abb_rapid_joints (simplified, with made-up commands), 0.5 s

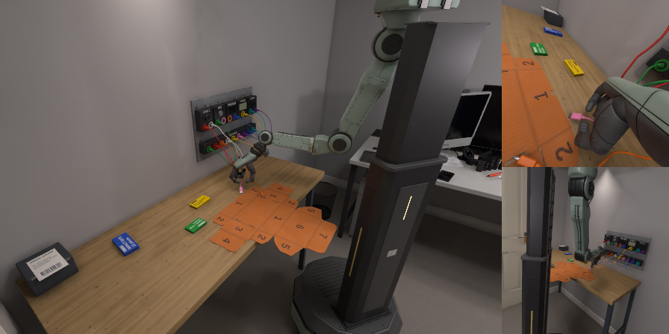R joints -54 11 81 23 -62 -24, 326 502 41, -17 4 -98, 26 97 0, 12, tips 22 34 129, 23 79 131, 8 52 89, -14 49 80. Torso joints 784. Base. Camera -739 787 689, 85 -26 -45, -30 -96 0
MoveAbsJ [-53.6,11.1,81.4,23.3,-61.8,-23.7], v10, fine, tool0;
g_MoveTo 12.3;
Set_thumb [22.1,34.2,128.8];
Set_index [23.3,78.7,130.5];
Set_middle [8.3,52.4,89.2];
Set_ring [-13.6,48.5,79.7];
Set_torso [784.4];
Set_base [0.0,0.0,0.0];

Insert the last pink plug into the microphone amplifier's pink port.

MoveAbsJ [-51.8,15.3,73.1,27.2,-60.6,-31.6], v80, fine, tool0;
g_MoveTo 12.1;
Set_thumb [22.2,34.4,128.7];
Set_index [23.3,78.6,130.6];
Set_middle [8.3,52.4,89.4];
Set_ring [-13.6,48.5,79.4];
Set_base [0.2,0.0,0.0];
